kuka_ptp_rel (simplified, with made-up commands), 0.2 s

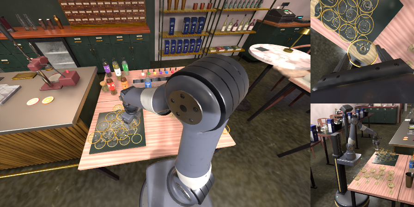R joints -35 19 102 4 51 -22, 376 234 239, 8 11 -99, 82 -57 0, 79. Torso joints 545. Base. Head -7 48. Camera 19 145 777, 66 -8 -74, -12 -99 0

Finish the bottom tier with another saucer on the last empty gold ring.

PTP_REL {A1 -0.60, A2 -0.05, A3 0.52, A4 -0.02, A5 -0.57, A6 0.37}
GRIP(77.4)
